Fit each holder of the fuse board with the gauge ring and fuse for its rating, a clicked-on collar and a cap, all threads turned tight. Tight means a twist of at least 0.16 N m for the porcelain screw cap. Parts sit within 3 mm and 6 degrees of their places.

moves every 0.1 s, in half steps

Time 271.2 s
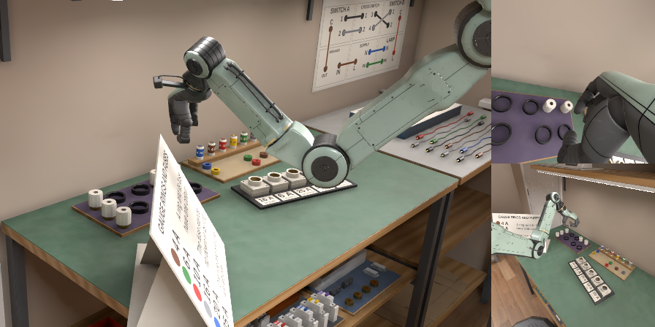C523 R470637606500600499474501597020t522529628i523583630m508552590r487548580e552626561

R544532587502536499500
R542532588502536499500
R538532589502536499500
R534530590502536499500
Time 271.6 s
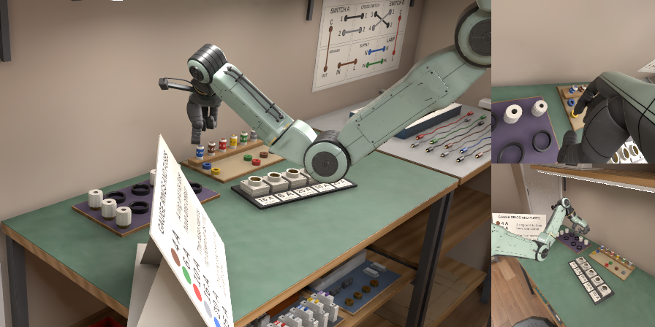C523 R479644626500600500502500600020t522529628i523583630m507552590r487548580e554627568

R527528587500534500500
R521524579500532500500
R513518558503522500500
R506510538503514500500
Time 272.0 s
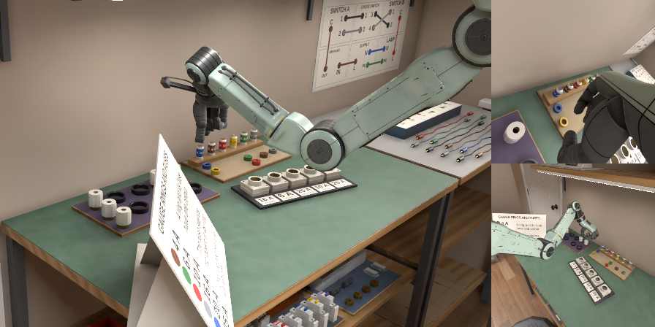C523 R483649641500600499523501597020t522529628i523583630m507552590r487548580e553623576

R504512539502516499500
R506518555502520499500
R507526570500526500500
R508530578501528502500
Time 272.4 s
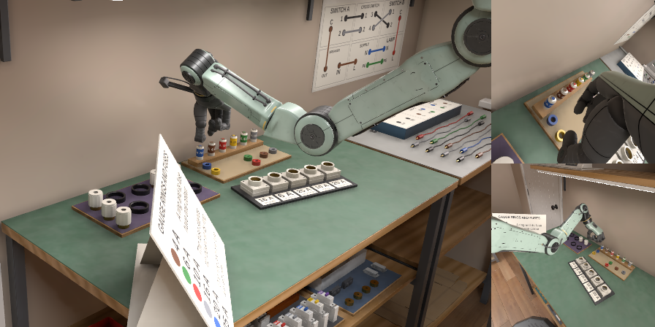C523 R484654654500600499540500592020t522529628i523583630m507552590r487548580e550617583

R507530564501522502500
R504526539501516502500
R501516519
hold
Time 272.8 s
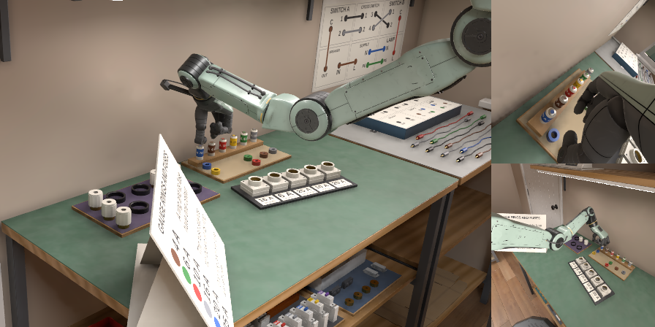C523 R485659662500600500549500587020t522529628i523583630m507552590r487548580e547611589

R500500500500500500500
hold
hold
R500512497
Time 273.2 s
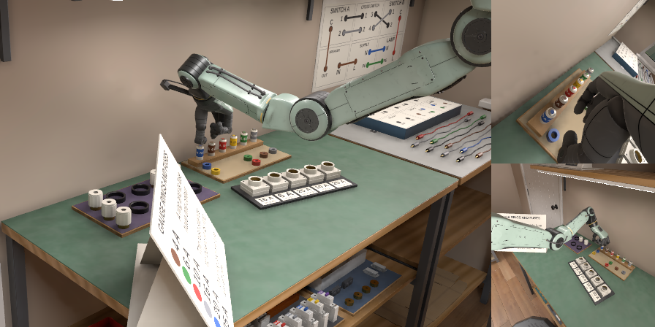C523 R485659662500600500549500587020t522529628i523583630m507552590r487548580e547610589

R499526496
R499540496
R500548500
R500552500
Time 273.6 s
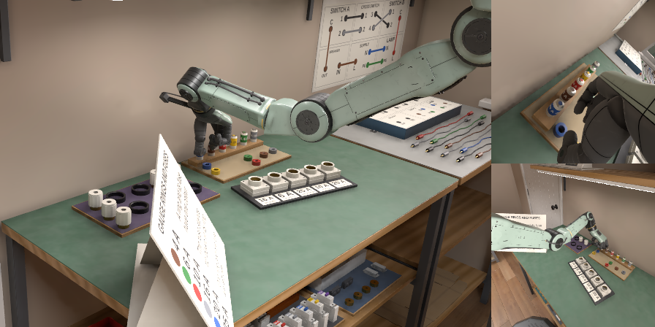C523 R485669662500600500549500587020t522529628i523583630m507552590r487548580e548611589

R500550500
R500546500
R500540500
R500530500
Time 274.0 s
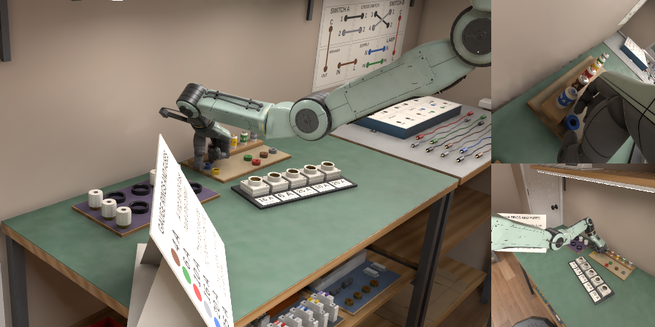C523 R485679662500600500549500587020t522529628i523583630m507552590r487548580e547611589

R500518500
R500508500
hold
hold
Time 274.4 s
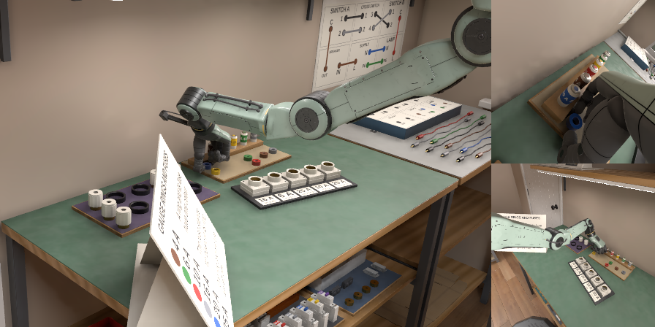C523 R485680662500600500549500587019t522529628i523583630m507552590r487548580e547610589

R500498500t500503500i500498501
R500494500t500505500i500496501
R500494500
Rt500503500i501495500
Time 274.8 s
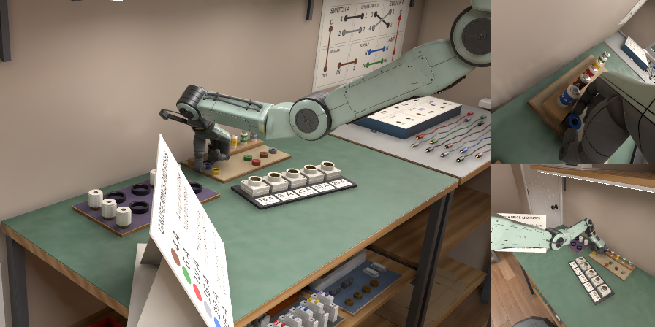C523 R485679662500600500549500587014t522533629i523580631m507552589r487548580e547610589

Ri501495500
Rt500501500i501495500
Rt500498500i500499500
R500498500t500500499i500498499m500500499r500500499
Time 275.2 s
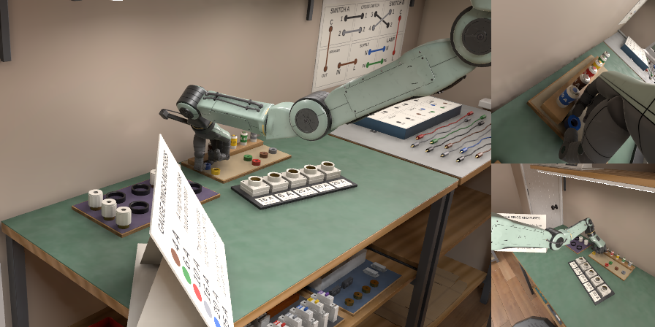C523 R485679662500600500549500587012t522533629i524576631m507552589r487548580e547610589

R500492500t500503499i500497498m501500496r500500496
R503482500t501505498i501495497
R508462501500498500500m500500496r500500496
R517450500500496500500t501506498i501495498m500500496r500500497
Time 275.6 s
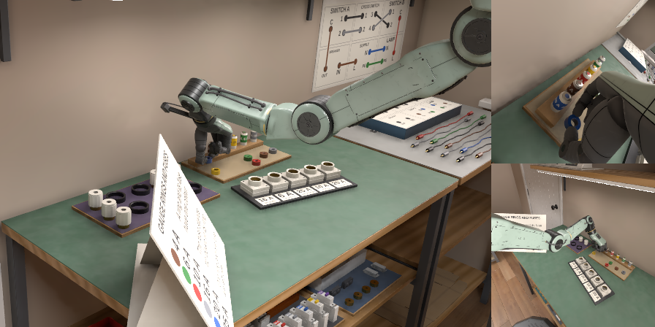C523 R486673662500600500548500588010t523535628i524575630m508553585r487548575e549612588

R533452501500494500500m500500496r500500497
R548460502500492500500t500505499m500500496r500500497
R556466501499490498500i501494498m500500496r500501497
R566474501499486498500m500500496r500501497
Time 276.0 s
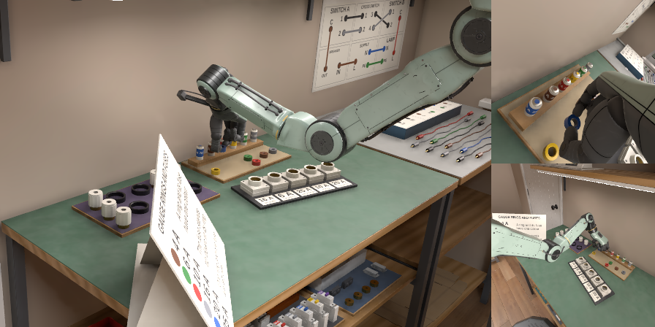C523 R497664662499600500541500591009t523536629i524575630m508553579r487549571e557622586

R577482503502484499500
R590488504502484499500m500501497r500501497
R600494504499480498500
R605500505499478498500
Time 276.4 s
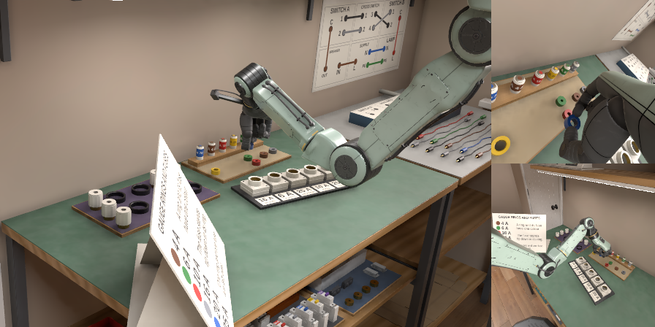C523 R517661663500600500527500596010t523536629i524575631m508554576r487550568e573634582

R608500505499478498500r499502499
R608500502500480500500
R608502502500480500500
R607502503499478498500
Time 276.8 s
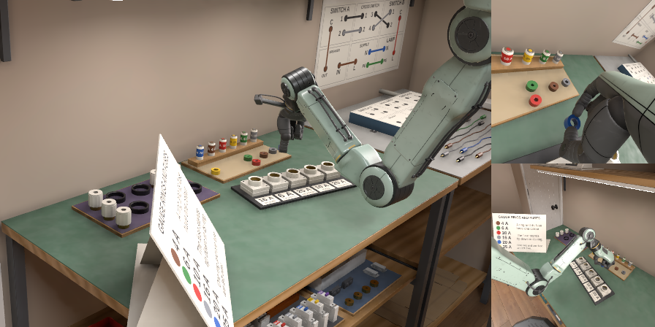C523 R541661664499600500511500599010t523536629i524575631m508554576r486552567e591643576

R608500505499478498500
R607502503500480500500
R604504503502480499500
R592508504500482497500
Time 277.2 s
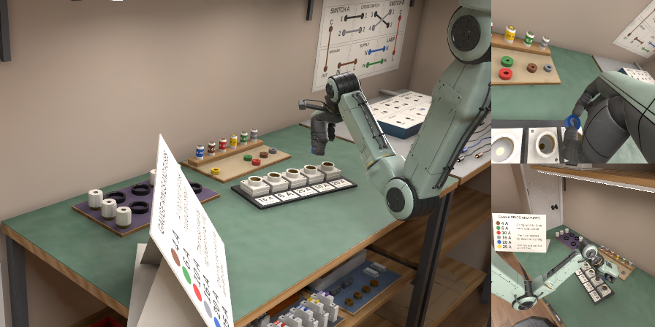C523 R565662665500600500494500600010t523536629i524575630m508554576r486552567e605648570

R564518503499488498500
R536522501500494500500
R513514501
hold
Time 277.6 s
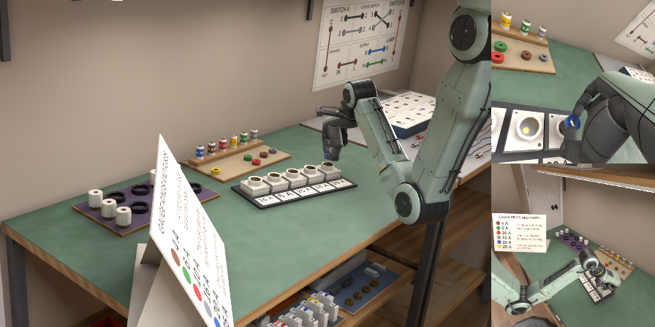C523 R572665665499600500490500599010t523536629i524575631m508554576r486552567e609649566

R500498500
hold
R500500500
hold
R500510500
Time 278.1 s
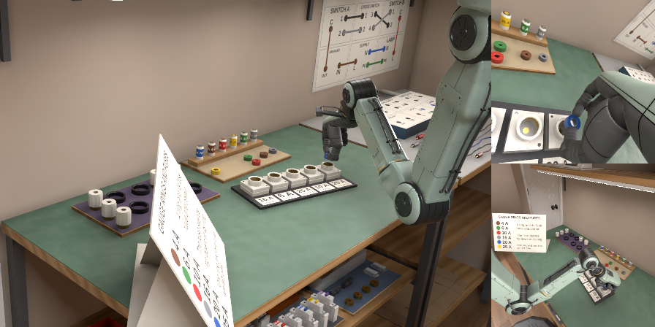C523 R572665665500600500490500600010t523536629i524575630m508554576r486552567e609649566

R501524502
R503528500
R502524499
R500516500
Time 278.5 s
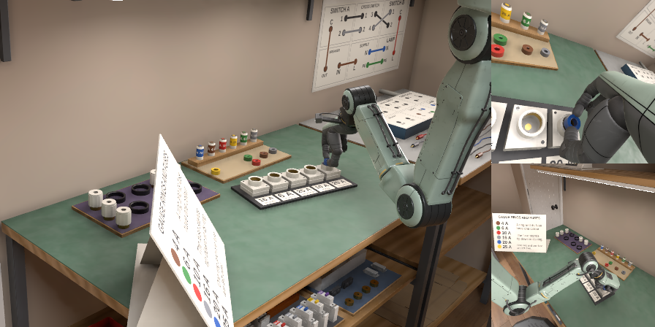C523 R572671665500600500490500600010t523536629i524575630m508554576r486552567e610650564

hold
hold
Rt499503499i500496499
Rt500501500i500499500
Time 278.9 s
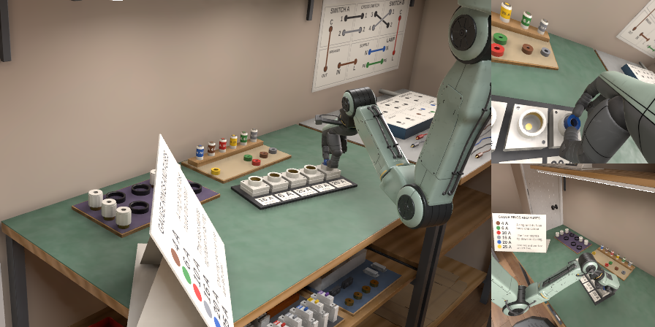C523 R572671665500600500490500600010t523535629i524575630m508554576r486552567e610650563

Rt500499500i500501500
hold
Rt500499500i500501500
Rt500498500i500502500
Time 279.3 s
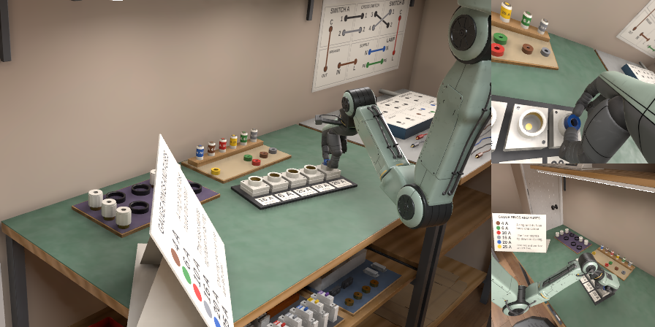C523 R572671665500600500490500600011t523534629i524576630m508554576r486552567e610650563

Rt500495501i499505501
Rt500493500i499509501m500499505r500498504
Rt500492501i499509501m500498508r501497508
Rt500494500i499507500m500498509r501497508
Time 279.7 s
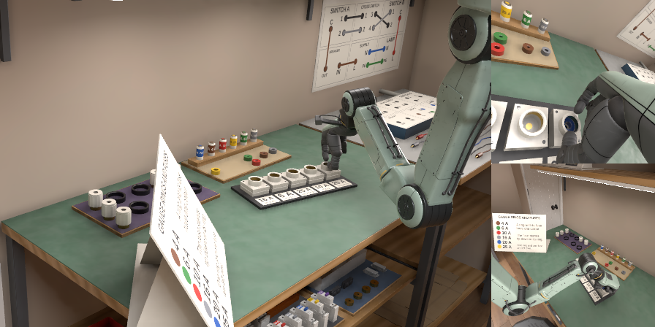C523 R572671665500600500490500600023t523527629i523585630m508552582r486549573e610650563

Rt500499500i499500500m500500508r500499507
Rt500503500i500498500
R499496498m500501503r500500503
R500488500m500501502
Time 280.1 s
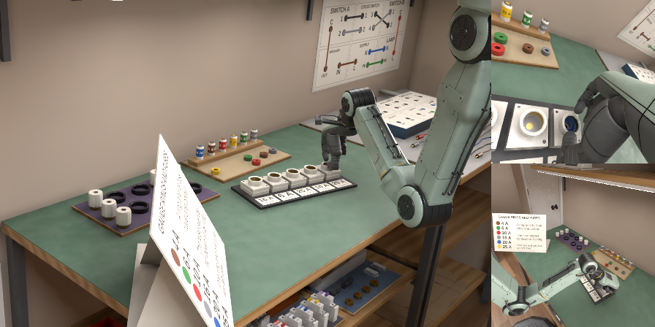C523 R572671665500600500490500600021t523528629i523584630m508552588r486549579e610650563

R496480501
R482474503500502500500
R462472508500504500500
R432478515500510500500
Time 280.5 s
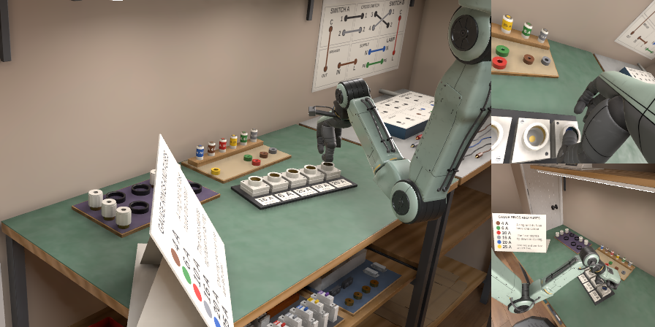C523 R566665666500600500493500600020t523529629i523584630m508553589r487549579e608649567

R408488520499514498500
R399496522499514498500
R398498520500514500500
R401498521501514502500
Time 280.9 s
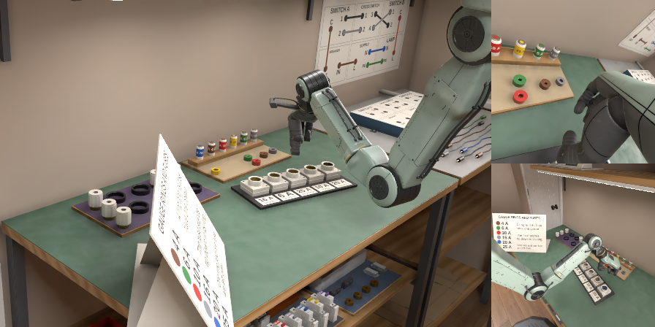C523 R544664671501600499504500600020t523529629i523584630m508553589r487549579e595644577

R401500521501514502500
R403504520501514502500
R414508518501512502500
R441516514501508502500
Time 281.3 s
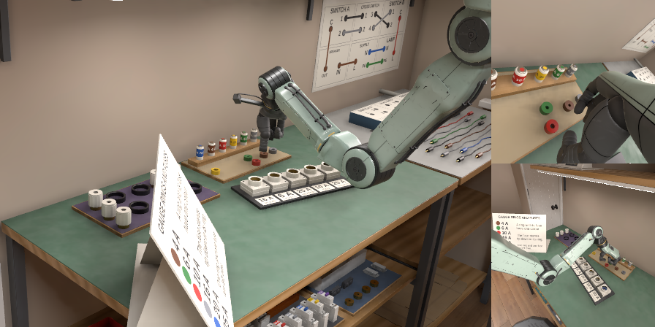C523 R524666675500600500514500599020t523529629i523584630m508553589r487549579e581637585

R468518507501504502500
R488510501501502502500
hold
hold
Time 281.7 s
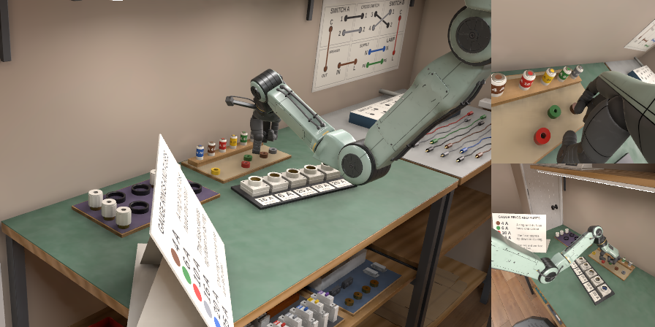C523 R521668676500600500516500599020t523529629i523584630m508553589r487549579e578635586

hold
hold
R490494493500486500500
R478488484500470500500
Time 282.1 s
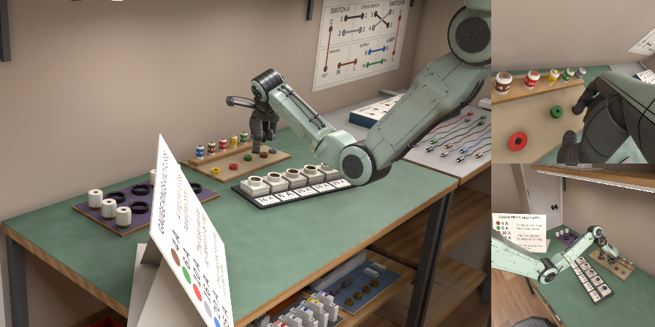C523 R519667675500600500508500600020t523529629i523584630m508553589r487549579e579635586

R469490478500456500500
R462496476500450500500
R469498481500458500500
R477500485500468500500
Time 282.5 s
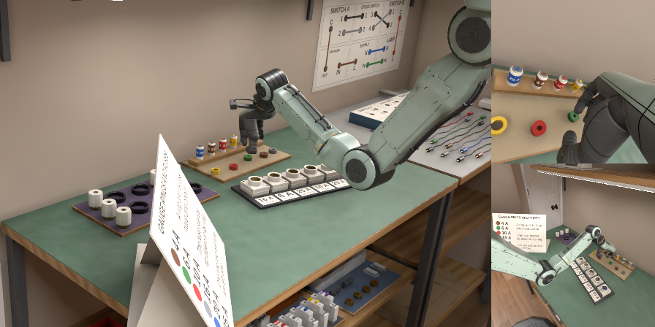C523 R513666670501600500478500598020t523529629i523584630m508553589r487549579e581637584

R474502482498462501500
R465504476498452501500
R466508478500456503500
R473512483500466503500
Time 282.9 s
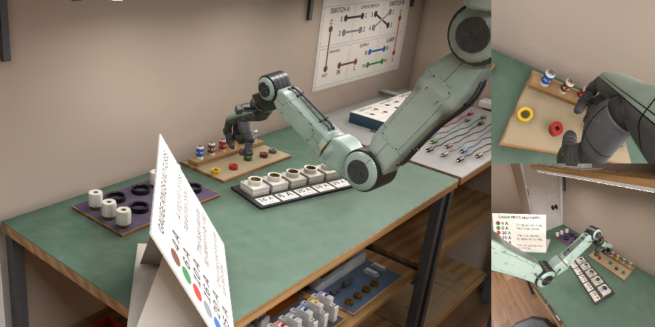C523 R505667665500600500446500584020t523529629i523584630m508553589r487549579e582638584

R486510491500480500500
hold
hold
hold
R500514500
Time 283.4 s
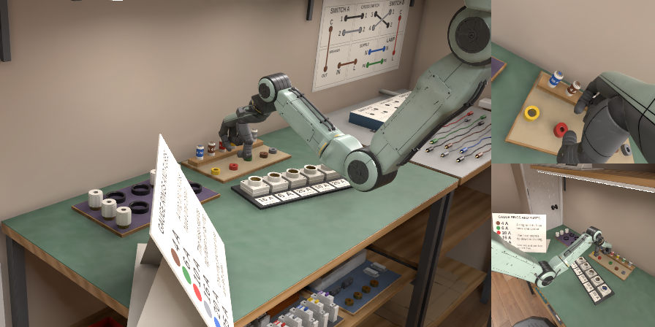C523 R504668665500600500441500581020t523529629i523584630m508553589r487549579e582638584

R500530500
R500540500
R500542500
R502534499
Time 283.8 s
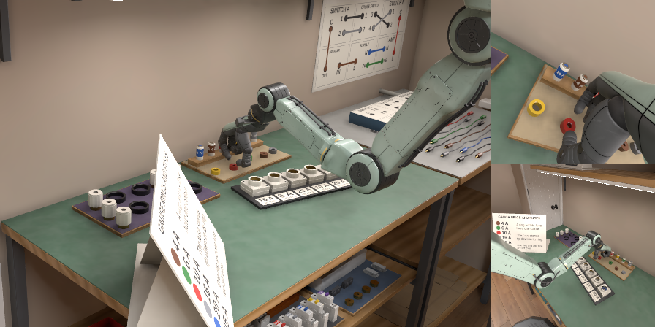C523 R504675665500600500442500581020t523529629i523584630m508553589r487549579e583639583

R502522499
R500510500
hold
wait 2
Rt500502500i500497500
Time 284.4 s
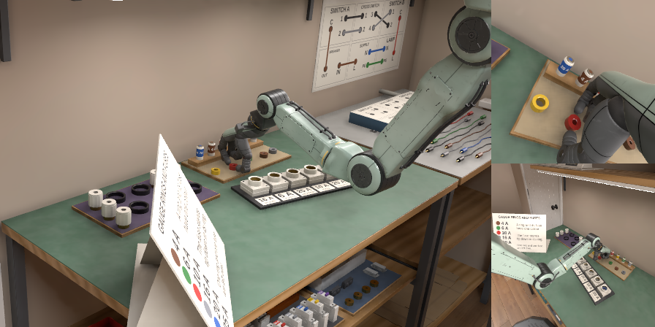C523 R504679665500600500442500581020t523529629i523584630m508553589r487549579e584639582

Rt499504500i500495500
Ri500495500
Rt500503500i501495500
Rt500502500i500495500
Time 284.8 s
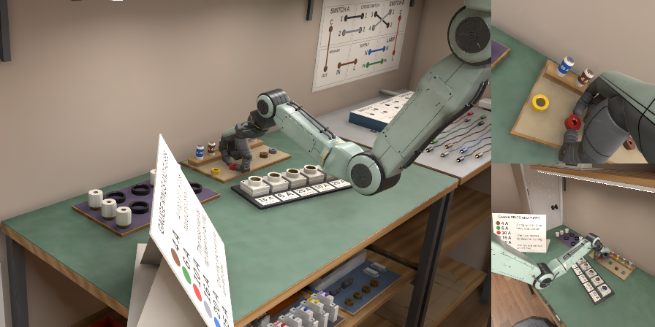C523 R504679665500600500442500581015t522532629i523579630m508553589r487549579e584639582

Rt500502500i500495500
Rt500503500i500495500
Rt500500499i500499499
Rt501502498i501498498m500500498r500500498
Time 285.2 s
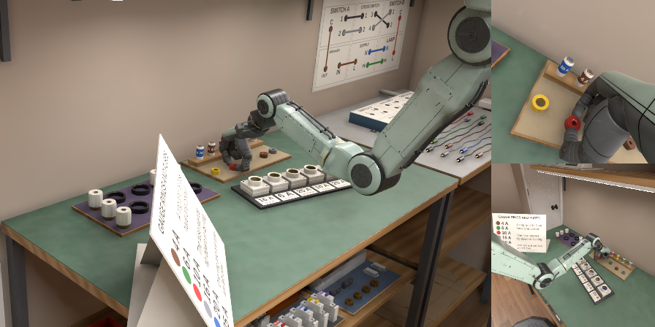C523 R504679665500600500442500581011t522534629i524575631m508553589r487549579e584639582

Rt501505497i501496497m500499496r500500496
hold
Rt500505498i501494498m500500496r500500497
Rt500504499m500500496r500500497
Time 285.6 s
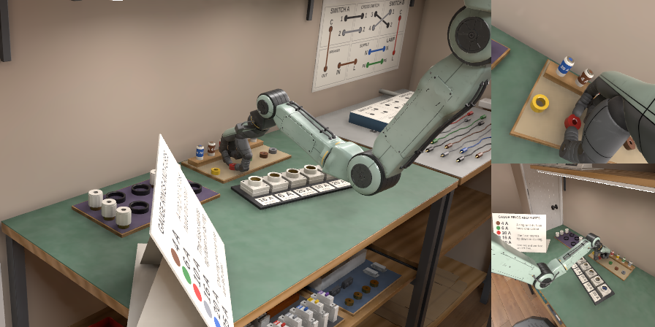C523 R504679665500600500442500581009t523536628i524575630m508552585r487549575e584639582

Rm500500496r500500497
Rm500500496r500501497
Rm500500496r500501497
R500494500
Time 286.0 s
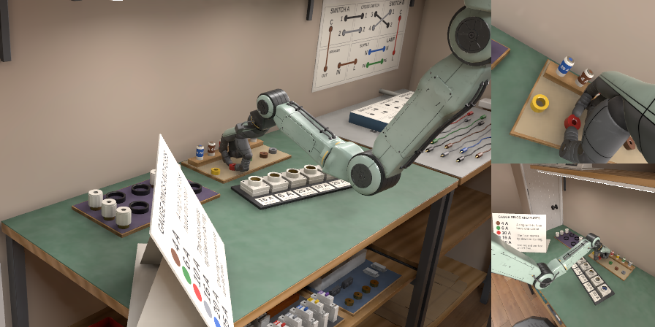C523 R504679665500600500442500581009t523536629i524575630m508552580r487550571e584639582

R500488500m500500497r500501497
R503476500
R507462500m500501498r500501498
R524450495
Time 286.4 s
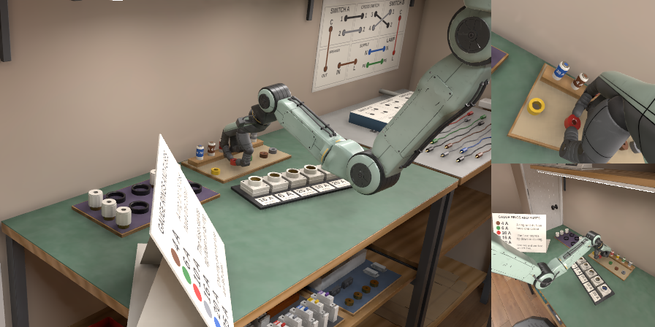C523 R505674665500600500442500581009t523536629i524575630m508553577r487551568e584639582

R548442492
R572446489
R588462488
R595480484
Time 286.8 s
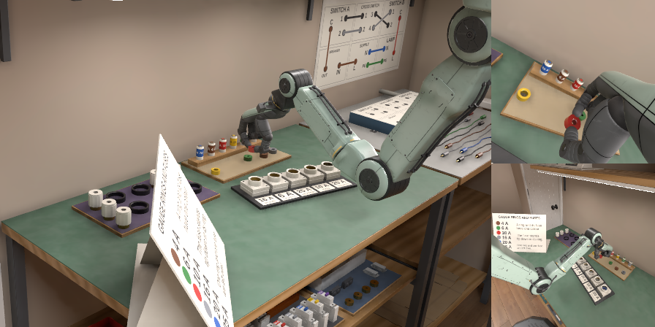C523 R519663663500600501442499581009t523536629i524575630m508553576r487551568e590642580

R600492484
R600498484
R600500484
R598504485
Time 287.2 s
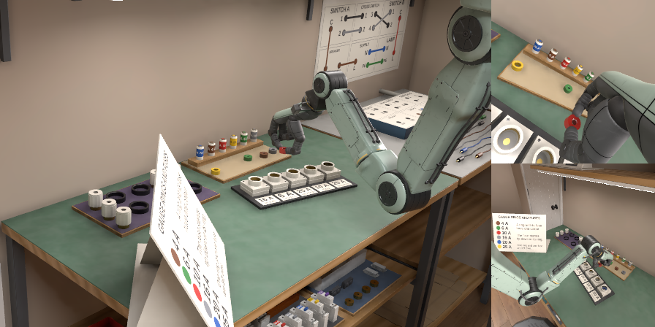C523 R538661659500600501442499581009t523536629i524575630m508553576r487551568e602647573

R594508486
R578514488
R548520492
R525518497
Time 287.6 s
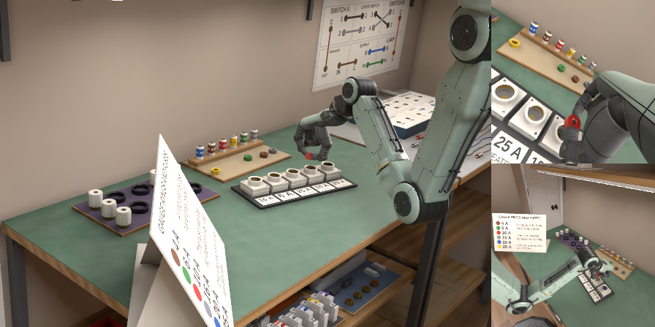C523 R558664656500600501441499581009t523536629i524575630m508553576r487551568e609649566

R509510498
hold
hold
hold
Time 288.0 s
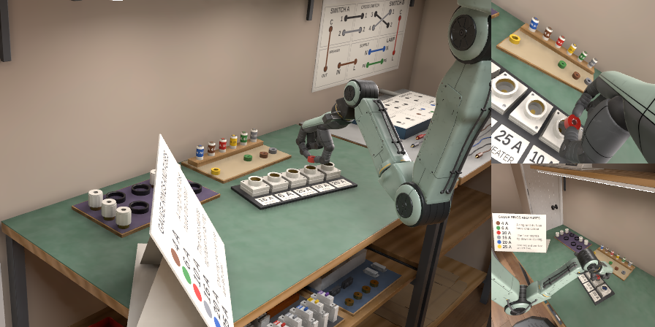C523 R559665656500600500442500581009t523536629i524575630m508553576r487551568e610650565

R498514501
R498528501
R498530501
R499522498
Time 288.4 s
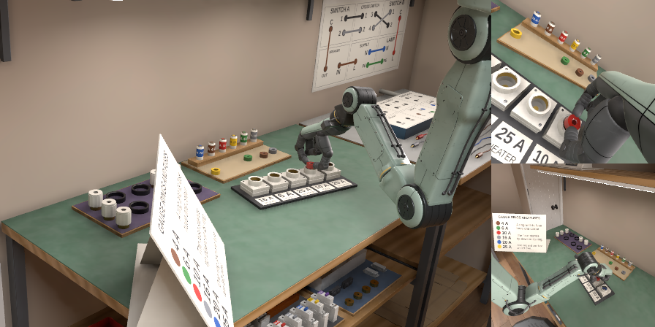C523 R558670656500600500442500581009t523536629i524575630m508553576r487551568e610650563

R499510498
hold
R500504500
hold
Rt500503499i501495499r500501500
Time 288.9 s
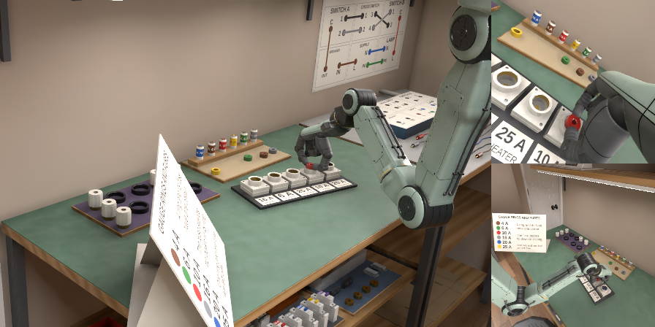C523 R558671656500600500442500581010t523535629i524575630m508553576r487551568e611650563

Rt500501500i500498500r500501500
Rt500499500i500501500r500499500
Rr500499500
Rt500499500i500501500
Rt500498500i500501500
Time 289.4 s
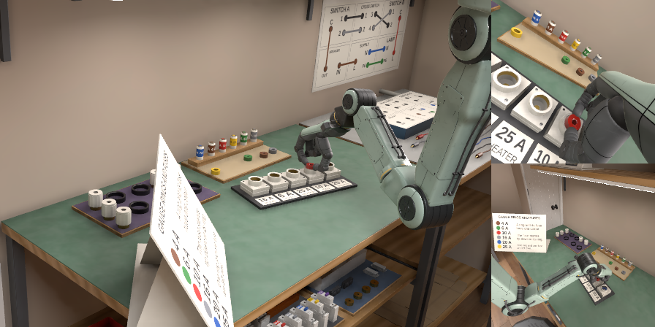C523 R558671656500600500442500581011t523534628i524576630m508553576r487551568e611650563

Rt500496500i499504500
Rt500492502i498509501m500499504r500499503
Rt500493501i498510501m500500507r500499506
Rt500494501i499509502m500500507r500499506
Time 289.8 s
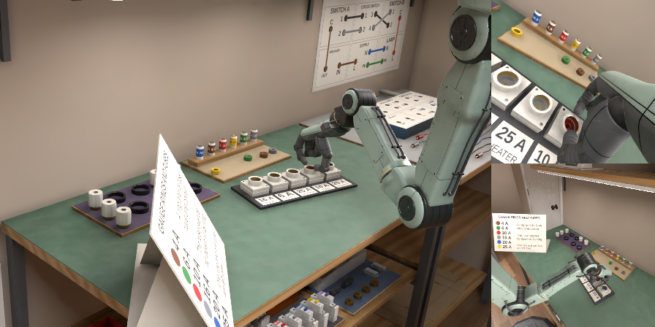C523 R558671656500600500442500581021t522528629i523583630m508553580r487550571e611650563

Rt500498500i500501501m500500507r500499507
Rt500502499i500498500m500499506r500499506
R500496500m500500505
R500490500t500503500r500500502
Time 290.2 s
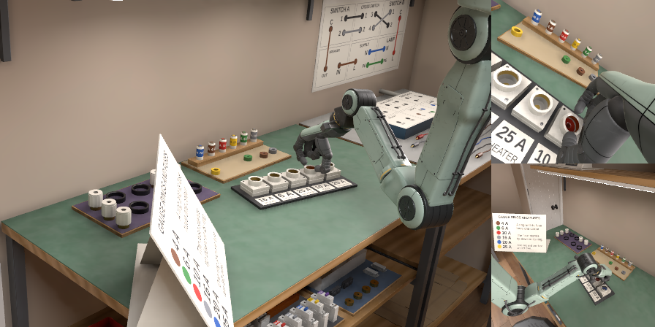C523 R558671656500600500442500581021t522528629i522584631m508552588r487548579e611650563

R497482500r500500501
R483474500500496500500
R462470498500492500500
R432476498498486501500
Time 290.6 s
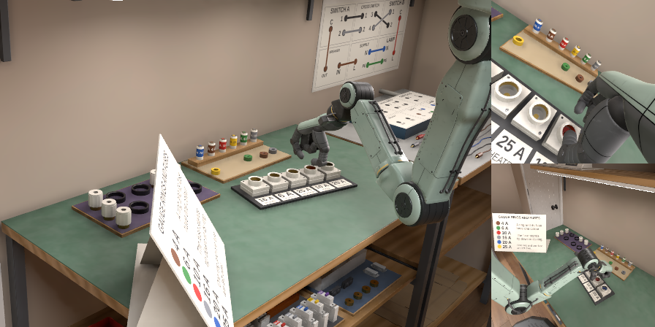C523 R554666656500600501439500579020t522529629i523584630m508553589r487548580e608649566

R404486498498482501500
R392496498500480500500
R392500498500480500500
R393500497500480500500
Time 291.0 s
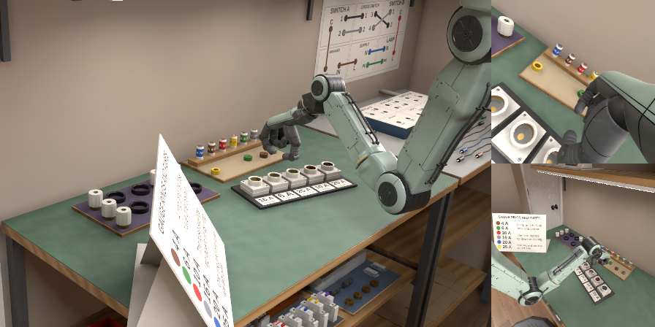C523 R532664656501600500428501570020t522530629i523584630m508553589r487548580e599646575

R393498497501480502500
R392498498500480503500
R393500497500480503500
R396504497501480502500
